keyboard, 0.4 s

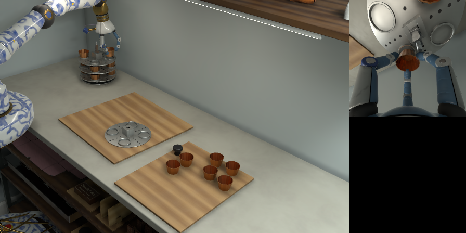R -289 761 1931, 16 99 3, 31 -7 95, 43, tips 0 -30 146, 25 14 146, -26 14 146. Base. Camera 917, 2 50 86, 100 -4 0

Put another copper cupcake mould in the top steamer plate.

> f5 s1 j1 x15
